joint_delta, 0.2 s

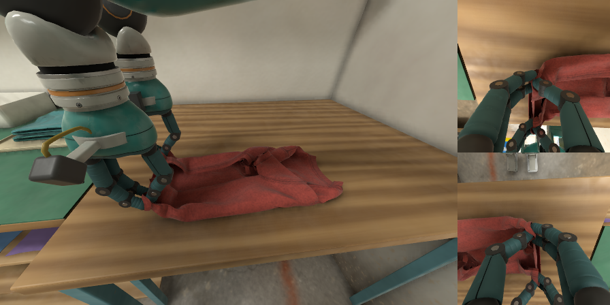R joints 91 11 -82 85 82 -81 -2, 359 119 60, 0 0 -100, -7 100 0, 0, tips 0 -9 145, 12 2 146, -12 3 146. L joints 81 46 -77 91 -97 80 -24, 480 130 62, 0 0 -100, 7 -100 0, 0, tips 0 5 144, 12 -4 146, -12 -3 146. Torso joints 483. Base. Head -3 36. Camera 196 -5 255, 81 -4 -58, -5 -100 0

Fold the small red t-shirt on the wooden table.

R506518509519510489500500t500527483i500481489m500479488 L513492506495510512504501t500475484i500520488m500520489 B500500500
